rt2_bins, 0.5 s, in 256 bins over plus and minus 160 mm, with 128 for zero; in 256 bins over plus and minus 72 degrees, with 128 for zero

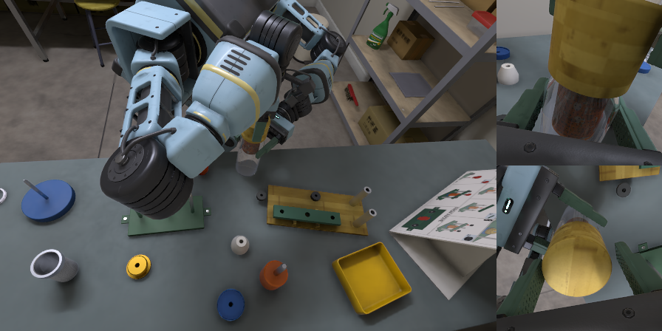R 319 -249 205, -1 -1 -100, 46 -89 0, 78. L 316 -256 126, -32 -94 -15, -95 32 0, 66. Base. Camera 426 -653 638, -14 54 -83, 90 42 13

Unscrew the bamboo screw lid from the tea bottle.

0 128 128 128 128 127 27 75 128 128 128 128 128 128 127 128 128 128
